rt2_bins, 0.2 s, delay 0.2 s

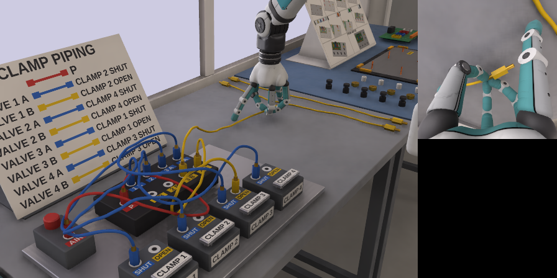R 662 -209 21, 1 0 -100, -99 17 -1, 2, tips 0 -9 133, 97 -31 142, 5 8 133, -6 7 133, -96 -32 142. Base. Camera -2 843 558, 57 -69 -45, -77 -64 -1

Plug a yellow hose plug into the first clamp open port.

0 128 128 128 128 128 128 255 128 128 128 128 128 128 128 128 128 128 128 128 130 129 129 128 128 128
